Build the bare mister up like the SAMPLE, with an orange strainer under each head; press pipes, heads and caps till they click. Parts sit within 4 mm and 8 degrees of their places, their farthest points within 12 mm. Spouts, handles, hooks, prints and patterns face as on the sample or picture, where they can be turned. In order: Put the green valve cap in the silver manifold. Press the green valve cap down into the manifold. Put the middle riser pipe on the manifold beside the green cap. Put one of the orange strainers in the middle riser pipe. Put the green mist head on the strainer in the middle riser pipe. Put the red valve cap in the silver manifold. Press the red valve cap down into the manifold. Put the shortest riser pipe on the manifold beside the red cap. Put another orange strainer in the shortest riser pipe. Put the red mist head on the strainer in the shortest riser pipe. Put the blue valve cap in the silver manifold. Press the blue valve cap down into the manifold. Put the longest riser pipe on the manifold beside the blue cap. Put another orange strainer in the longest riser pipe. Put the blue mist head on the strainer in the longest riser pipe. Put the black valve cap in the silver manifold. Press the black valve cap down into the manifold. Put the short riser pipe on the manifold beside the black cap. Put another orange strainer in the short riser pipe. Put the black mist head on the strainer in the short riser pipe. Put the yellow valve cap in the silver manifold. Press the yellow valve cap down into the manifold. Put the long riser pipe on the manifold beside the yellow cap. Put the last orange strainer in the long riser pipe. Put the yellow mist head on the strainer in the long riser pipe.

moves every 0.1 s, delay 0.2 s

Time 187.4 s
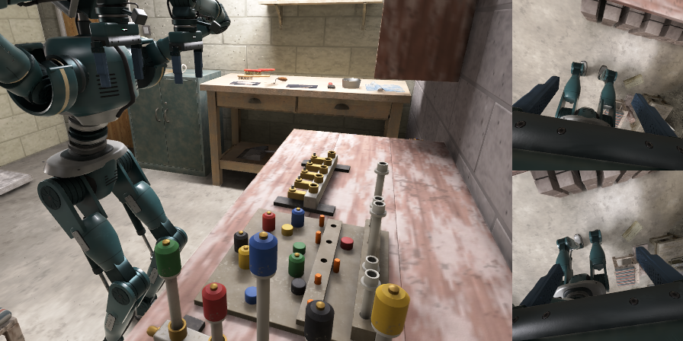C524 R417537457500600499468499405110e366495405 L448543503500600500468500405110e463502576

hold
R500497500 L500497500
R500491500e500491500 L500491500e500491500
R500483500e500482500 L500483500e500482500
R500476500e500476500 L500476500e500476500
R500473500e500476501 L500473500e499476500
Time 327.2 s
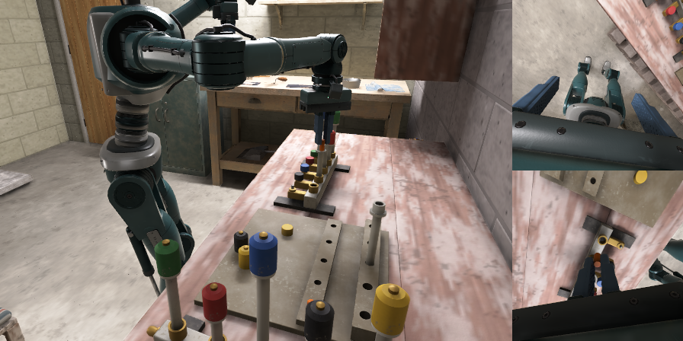C524 R538571450500600500403500476011e483519398 L475523542500600500524500403110e455482613

R503502516
hold
hold
hold
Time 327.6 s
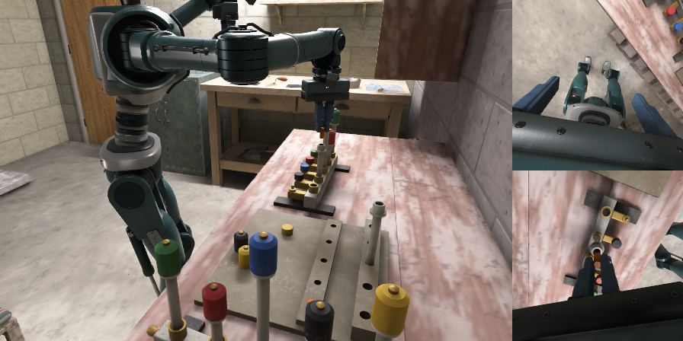C524 R540569463500600500401500483011e491519407 L475523542500600500524500403110e455482613

R500508501501500500500
R501515501
R501516500501500501500
R500513500
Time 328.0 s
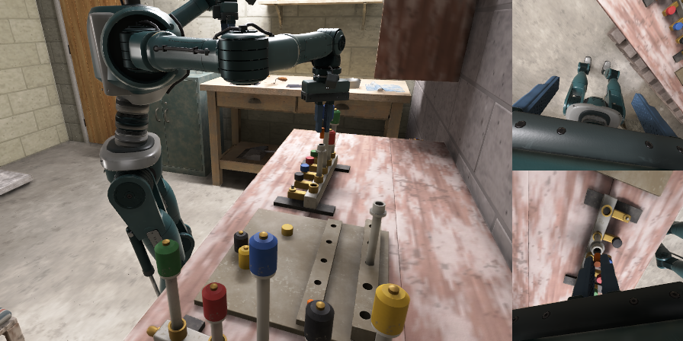C524 R540570464500600500401501483011e491519407 L475523542500600500524500403110e455482613

R499511500
R500510500
hold
hold
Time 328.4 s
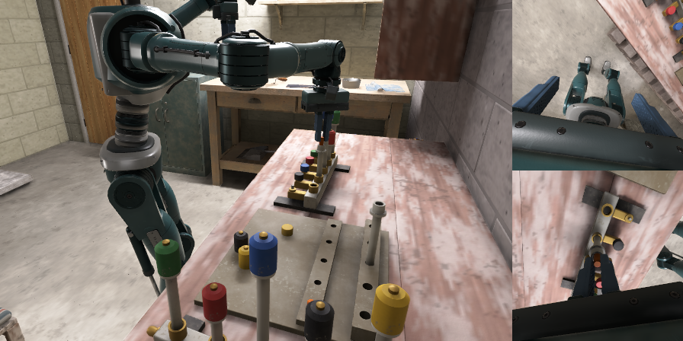C524 R540576464499600501402500483011e491521407 L475523542500600500524500403110e455482613

hold
R500500500500500500513
hold
hold
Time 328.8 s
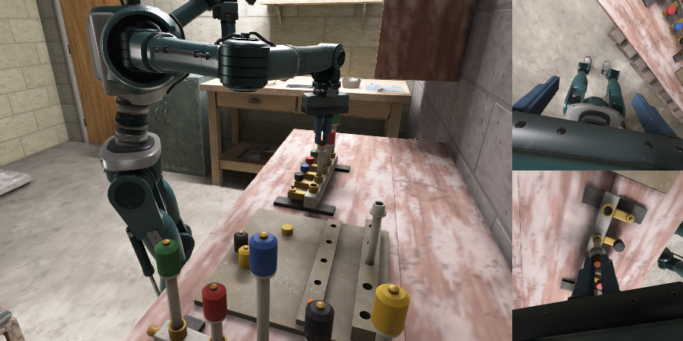C524 R541578464500600501401500483011e491522407 L475523542500600500524500403110e455482613

hold
R499495499
R498485497e498492497
R492483490e492490490
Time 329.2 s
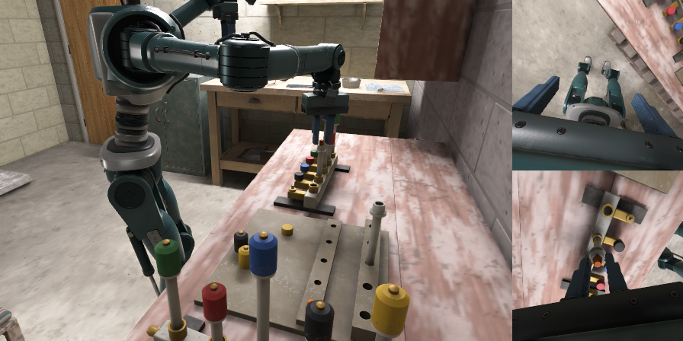C524 R541578464500600501401500483024e491522407 L475523542500600500524500403110e455482613

R483490478
R473501466500500500521
R469509460
R466515457
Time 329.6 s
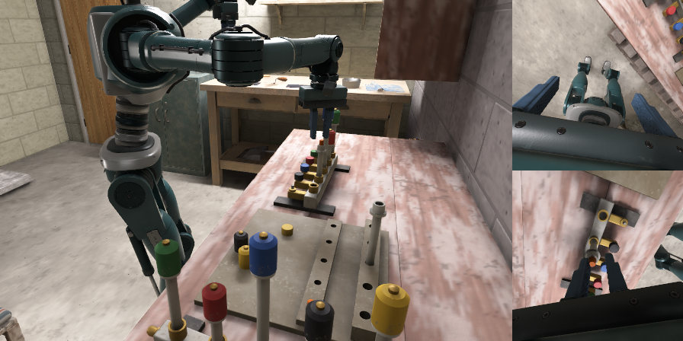C524 R537573459500600501401500483024e487519402 L475524542500600500524500403110e456482613

R465517457
R466517457
R467518458
R467518457
